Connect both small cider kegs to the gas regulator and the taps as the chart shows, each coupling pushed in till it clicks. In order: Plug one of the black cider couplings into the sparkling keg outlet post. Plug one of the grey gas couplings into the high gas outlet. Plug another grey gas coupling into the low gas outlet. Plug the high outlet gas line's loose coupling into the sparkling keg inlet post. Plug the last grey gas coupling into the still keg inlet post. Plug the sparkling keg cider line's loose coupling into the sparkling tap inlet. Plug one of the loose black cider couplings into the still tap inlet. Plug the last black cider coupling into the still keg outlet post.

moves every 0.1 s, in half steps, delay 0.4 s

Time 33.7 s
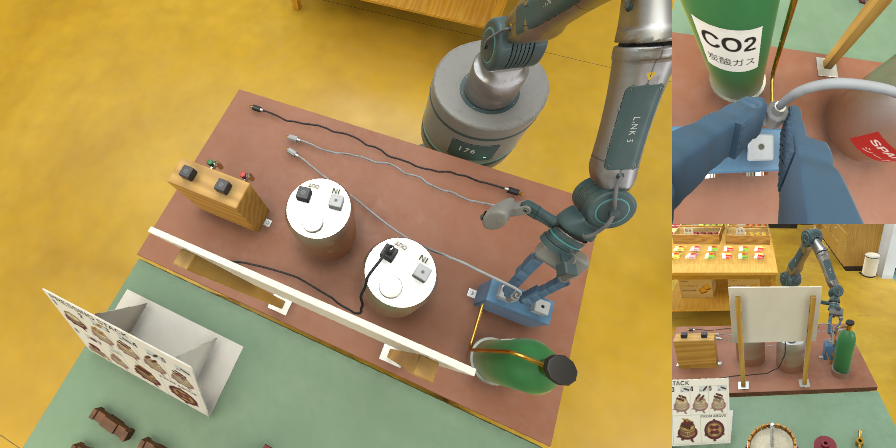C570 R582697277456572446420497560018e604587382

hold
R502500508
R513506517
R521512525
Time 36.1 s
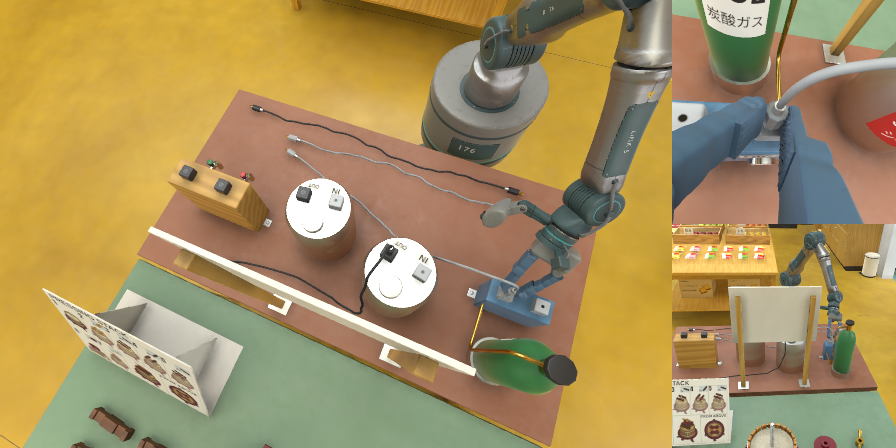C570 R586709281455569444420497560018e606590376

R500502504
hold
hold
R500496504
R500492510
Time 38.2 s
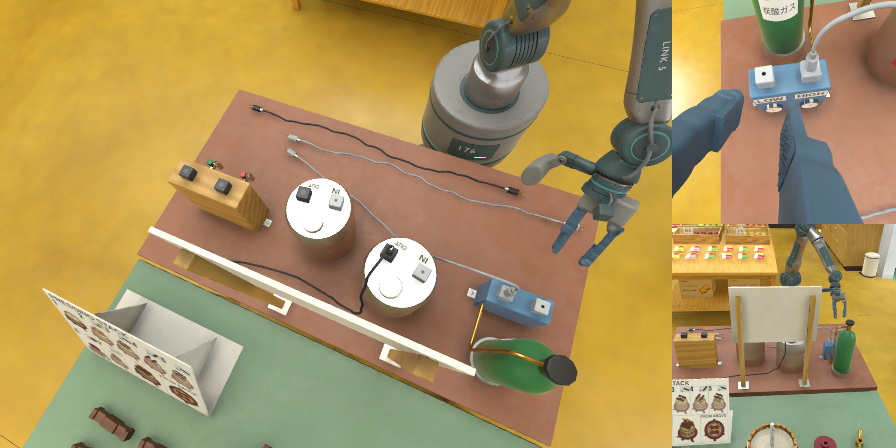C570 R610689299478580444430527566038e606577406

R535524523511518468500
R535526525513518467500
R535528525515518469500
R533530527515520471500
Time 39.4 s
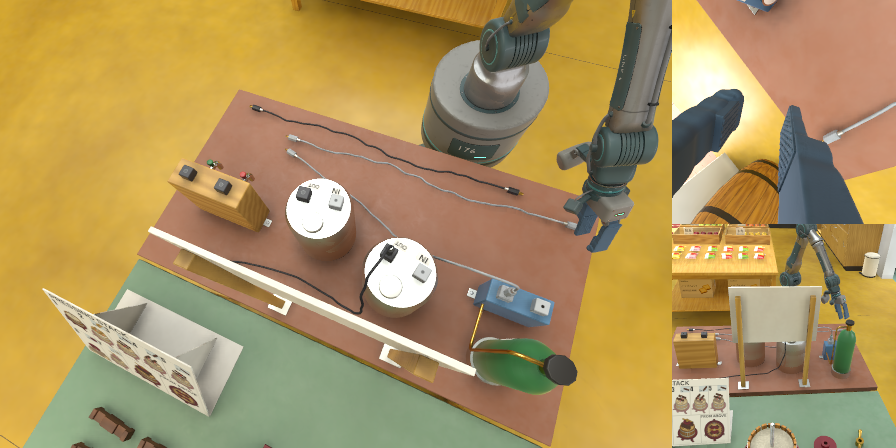C570 R633705314520592465490538592038e606578402

R523530531517518469500
R523528531519516469500
R521528535519514469500
R522528537521512469500
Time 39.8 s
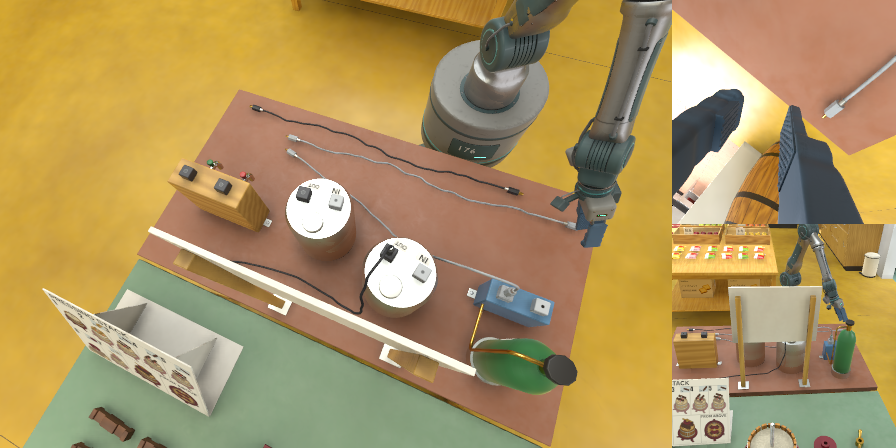C570 R640712320533590470512527595038e606580397

R520526541523512471500
R518530543525510473500
R518534541525508475500
R515538531519506481500
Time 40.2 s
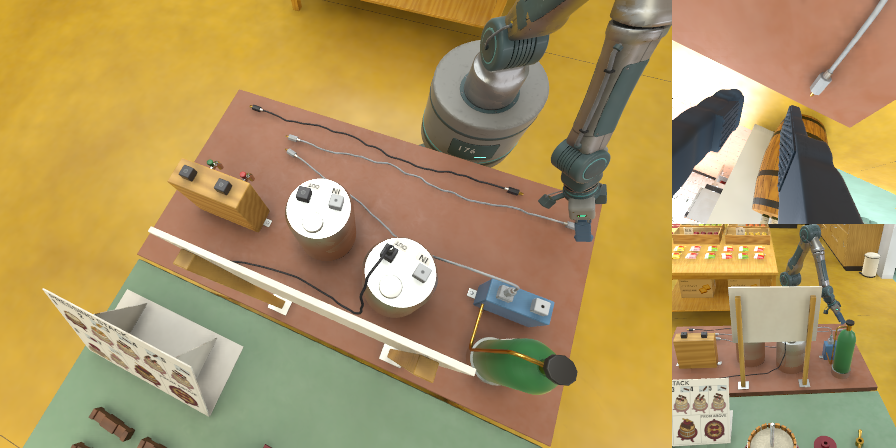C570 R645719326549584477528510596038e605583389

R513538521512504490500
R506524512
R502508506
hold
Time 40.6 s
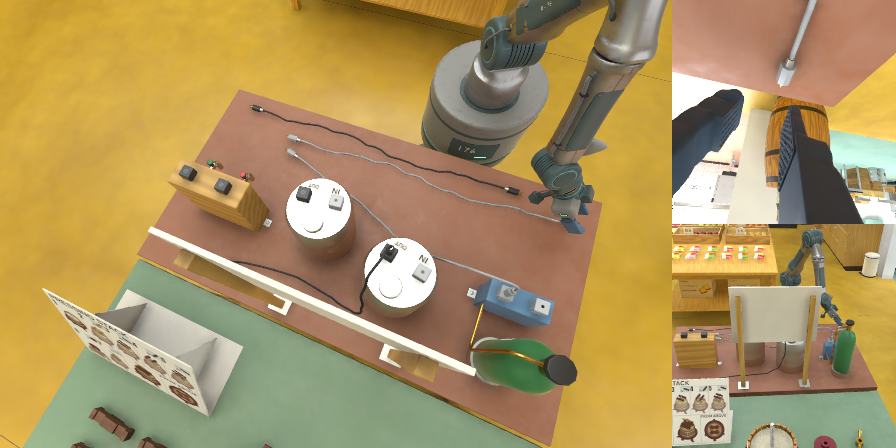C570 R649726334563577487535487593038e604589379

hold
R502514498500500500491
R508530494
R512542492
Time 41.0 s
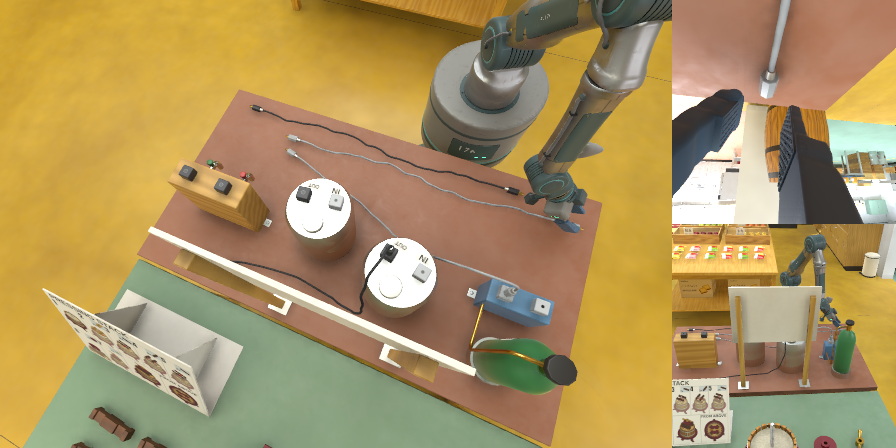C570 R650732337566574490536480591038e604593372

R510544494
R506534498
R504520500500500498496
R502508498
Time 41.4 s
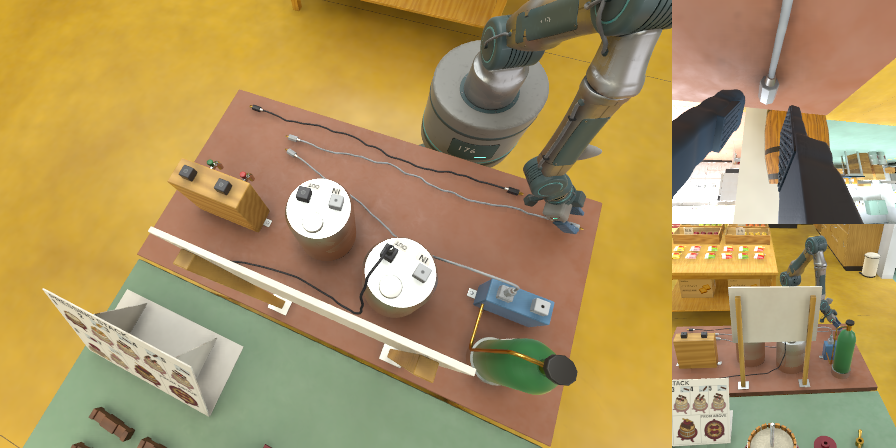C570 R651735336566574490536480591030e605596369

R498502498
hold
R498500500500500500476
hold
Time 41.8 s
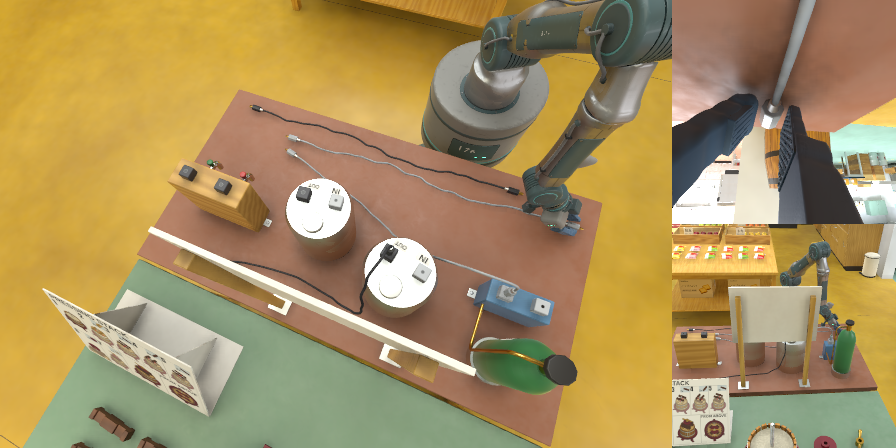C570 R653743335567574490536480591025e607602362

hold
hold
hold
hold
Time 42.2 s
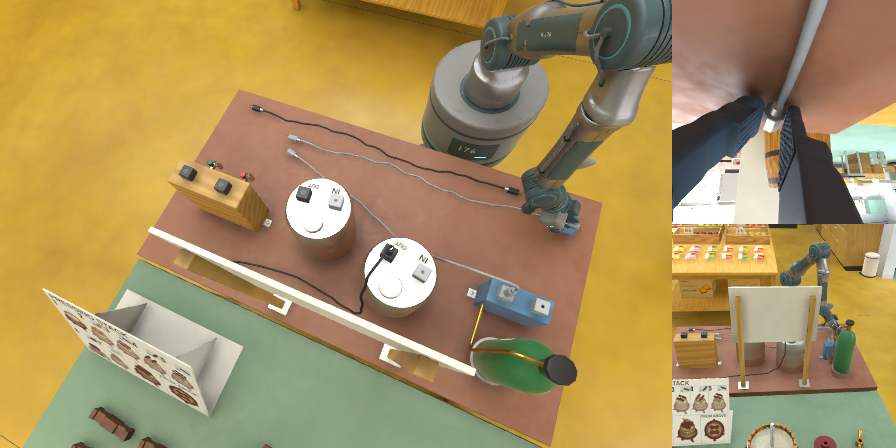C570 R653743335567574490536480591019e607603361

R498480500
R494458496
R483430483498500502500
R473414471494500504500
R467420465487496513500
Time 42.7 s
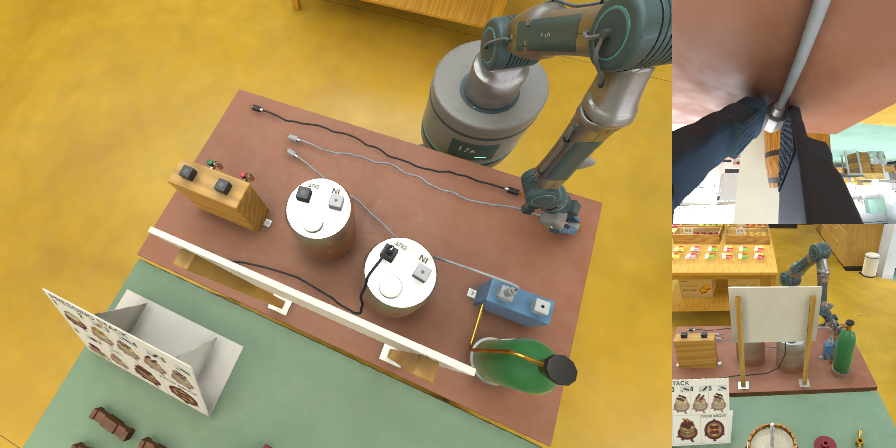C570 R653743335567574490536479591018e607603361

R469440467479494521500
R471452469475492525500
R471456469475492527500
R471458469477490529500
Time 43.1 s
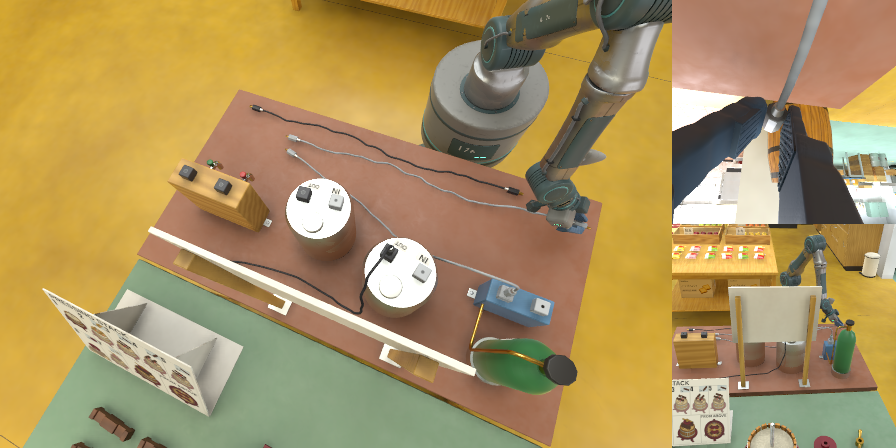C570 R649728330565575488536483592018e604594372

R471460469479488531500
R471460469481486531500
R471460471481486531500
R473458471483484531500
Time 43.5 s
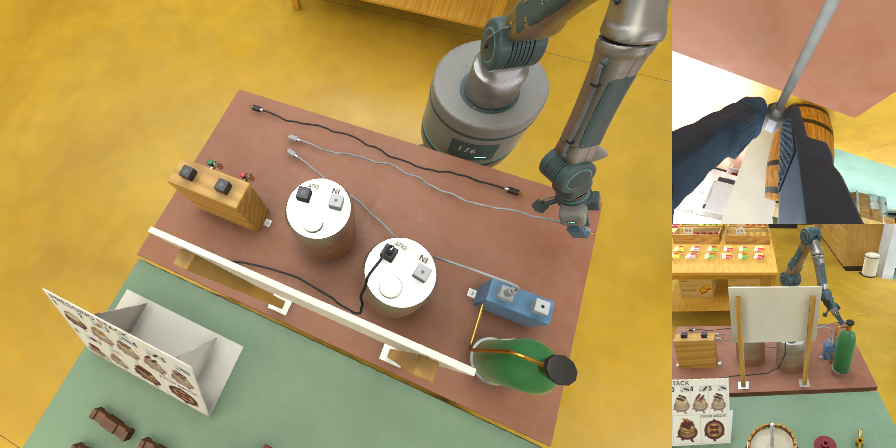C570 R643720324554582479532503595018e604585385

R475456469483482531500
R475454469483482529500
R477454471483482529500
R479452473485480529500
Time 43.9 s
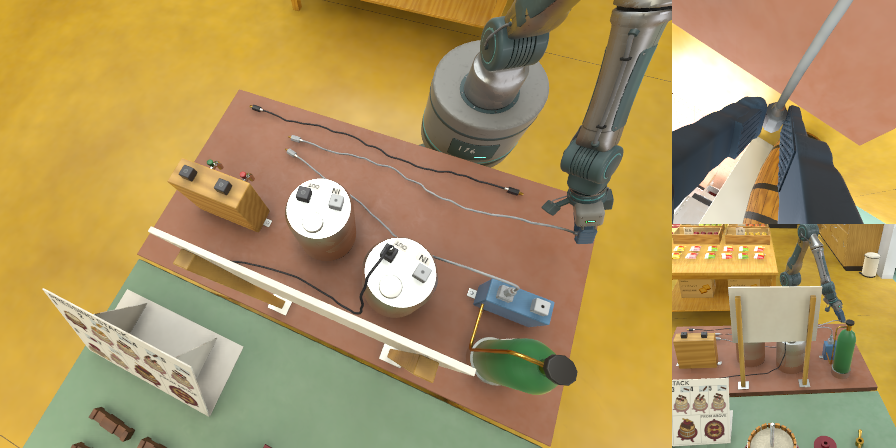C570 R637711316536589470517525595018e604580394

R481452473485480529500
R481452471483480531500
R481454471483482531500
R479458469483484531500
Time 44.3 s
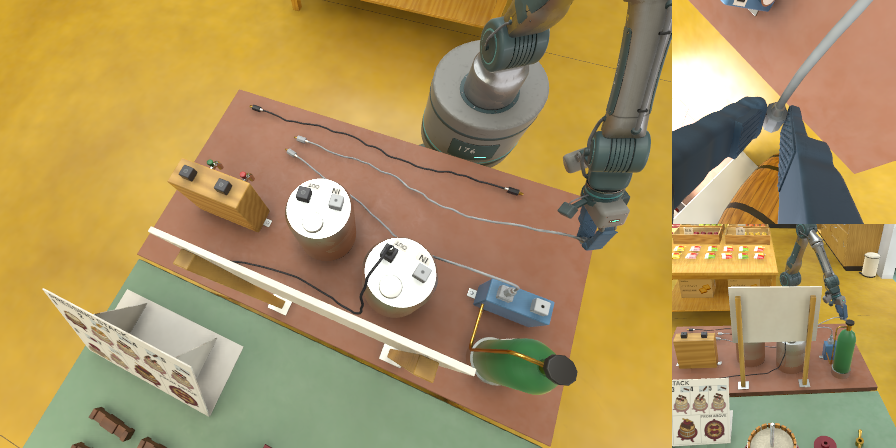C570 R632702310523590464500537593018e605578401

R477464467485484531500
R473472465487484533500
R470480463487486535500
R468486463490488536500
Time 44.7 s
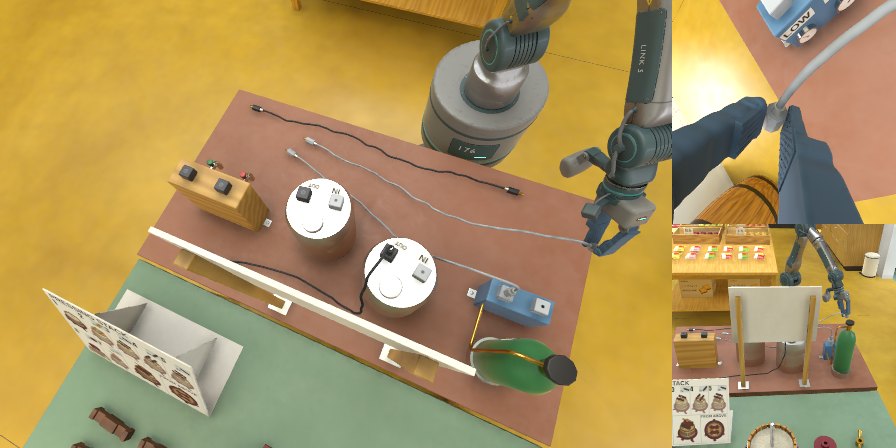C570 R628692302508589455476546585018e605577405

R466490463490490536500
R465496465494490538500
R465500465496490538500
R465502465498492538500
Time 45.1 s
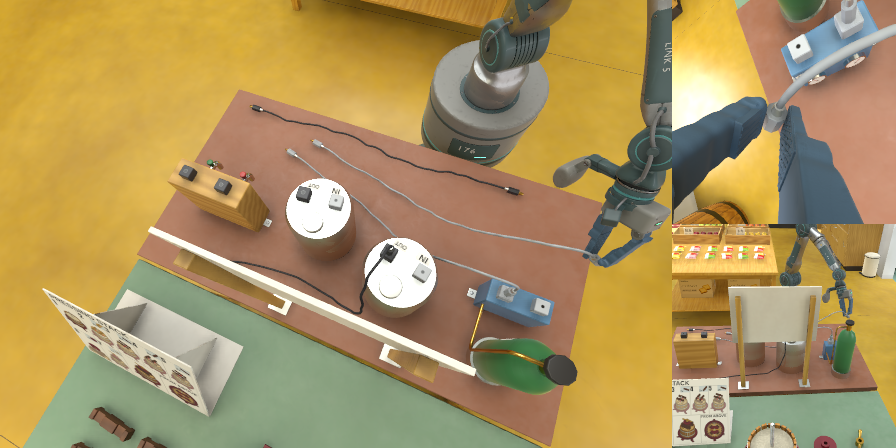C570 R623687294493584446455545577018e607577404

R463504466500494538500
R463506466504496538500
R461508468506496538500
R461514468510498538500
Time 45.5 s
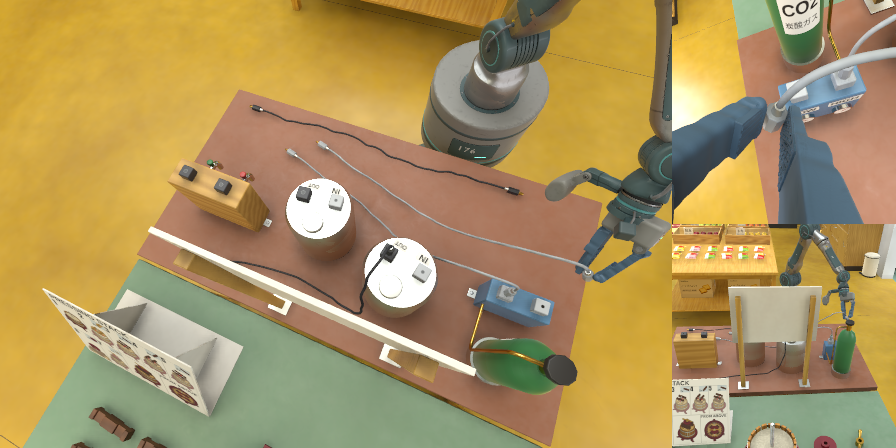C570 R616687286476577442439534571018e609579398

R461518468510498536500
R467524471509498528500
R473524479505500518500
R484514491502500510500
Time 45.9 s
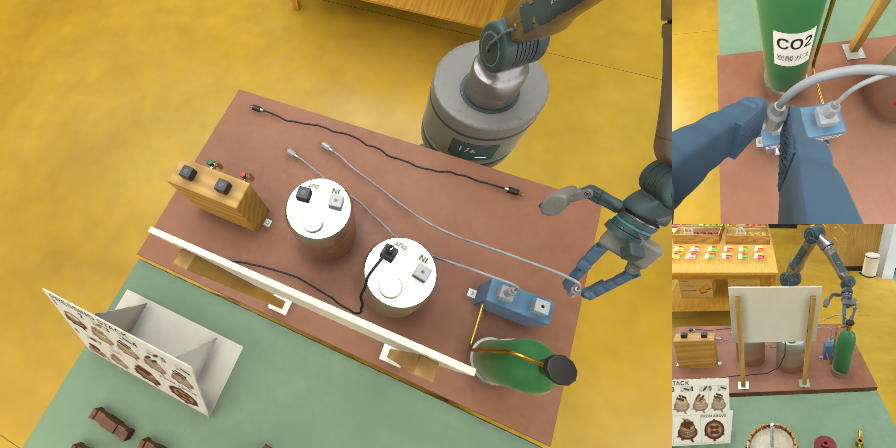C570 R608689278458570443429514569018e613584388

R494504498
hold
hold
hold
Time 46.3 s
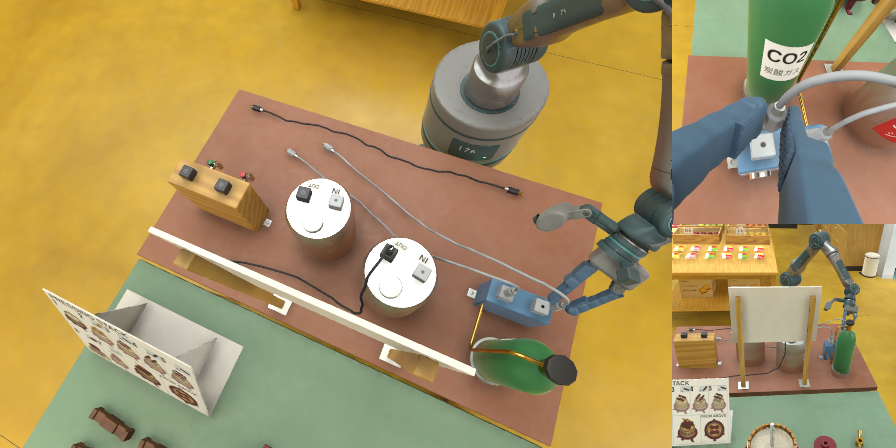C570 R602694272446565446428498569018e616591378

hold
R506514510
R513530515
R511534514
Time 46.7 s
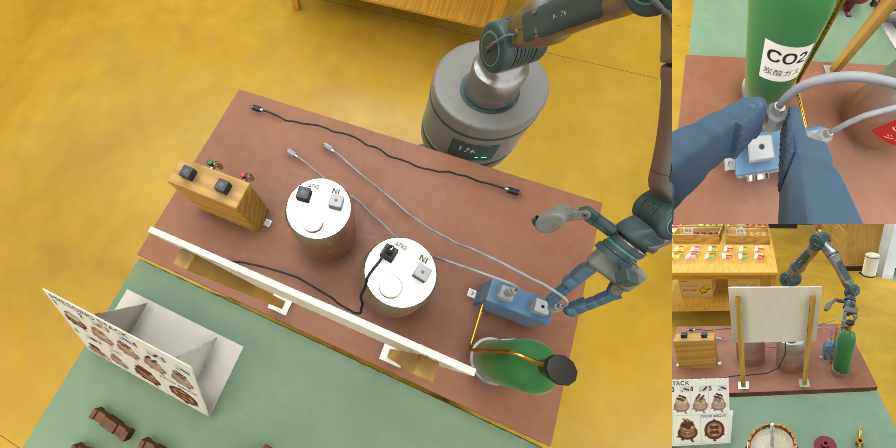C570 R602694271446564446428497569018e616592377

R504528510
R500522506
R498516504
R498512502
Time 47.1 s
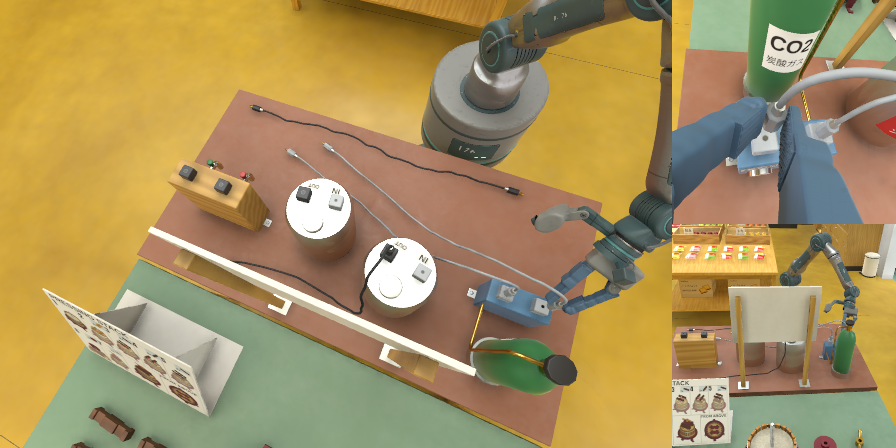C570 R604699273445564446428497569018e617593375

R498514502
R500516502
R500518504
R500522502
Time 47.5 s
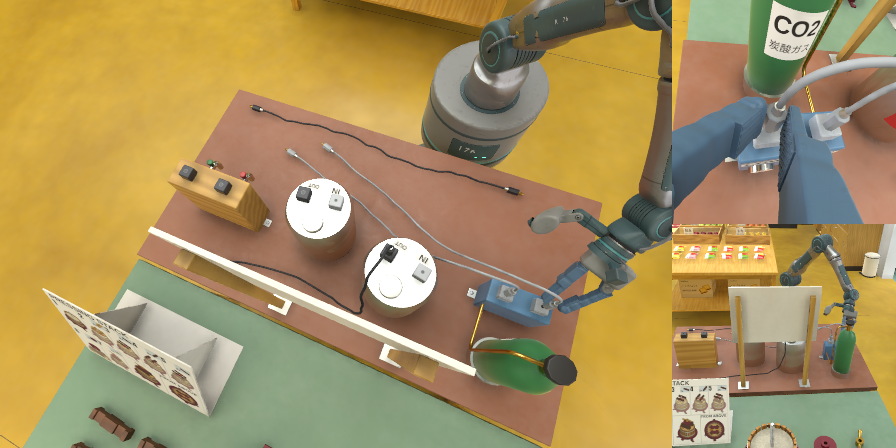C570 R604703274445564446428497569018e618595373

R500526502
R500530502
R498536502
R500530502
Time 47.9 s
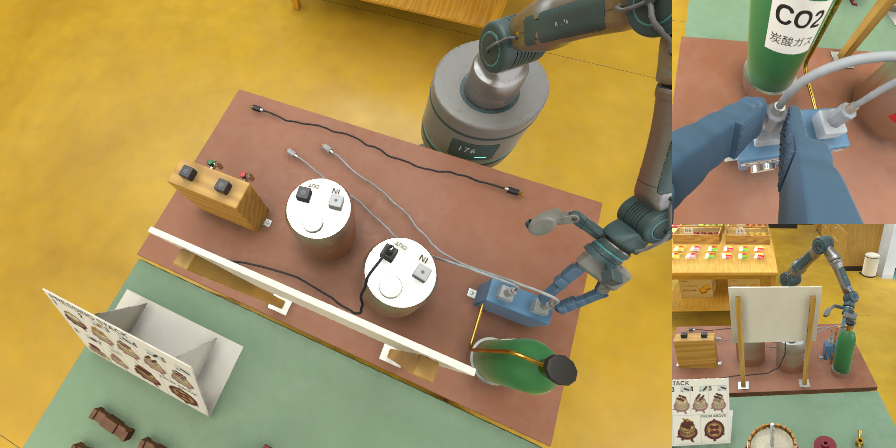C570 R604707274445564446428497569018e619596371

hold
hold
R500516504
R500504504506500498520
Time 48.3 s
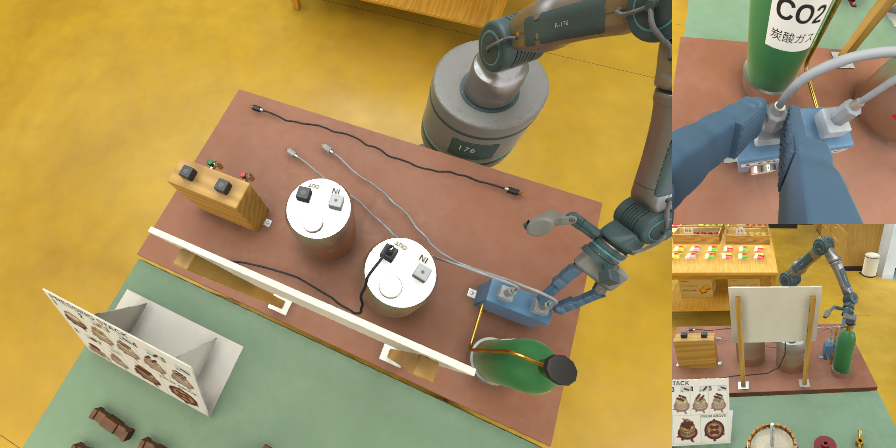C570 R604708274445562445428498570018e620598369

R500500504
hold
hold
R500498502
hold
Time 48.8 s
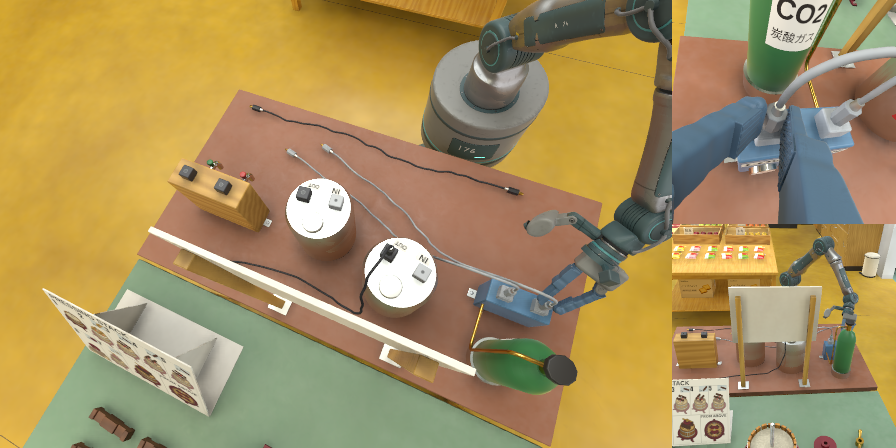C570 R604708274445563445428497570018e620597370

R500496504
R500492508
R505486516
R515474525
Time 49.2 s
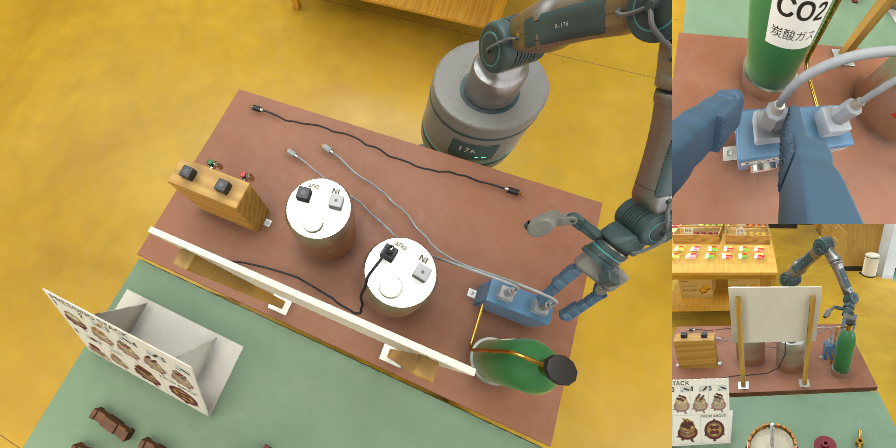C570 R604708274445564446428497570038e619597370

R525460533
R536442547
R544430558
R541422568500506498500
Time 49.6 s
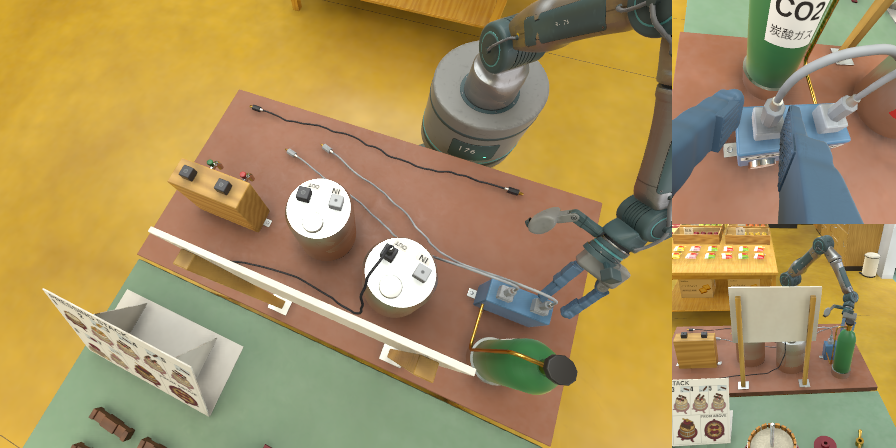C570 R605707276445564446428497569038e619596371

R529420573500512498500
R507422576502516500500
R485430579502520500500
R455446582502522500500
